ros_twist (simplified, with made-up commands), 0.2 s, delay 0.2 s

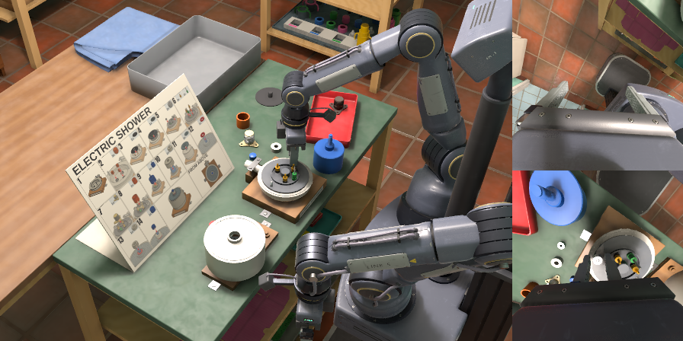R 422 -64 85, 0 0 -100, -58 81 0, 27. L 129 370 113, 0 0 -100, 42 -91 0, 110. Base. Camera -177 1031 1277, 39 -59 -71, -84 -55 0

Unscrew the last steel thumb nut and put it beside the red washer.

right_twist: {linear: {x: 0.000, y: 0.000, z: 0.000}, angular: {x: 0.00, y: 0.01, z: -0.01}}
right_gripper: {position: 0.000}
left_twist: {linear: {x: 0.001, y: -0.002, z: 0.000}, angular: {x: 0.00, y: 0.00, z: 0.00}}
left_gripper: {position: 0.110}
cmd_vel: {linear: {x: 0.000, y: 0.000}, angular: {z: 0.00}}
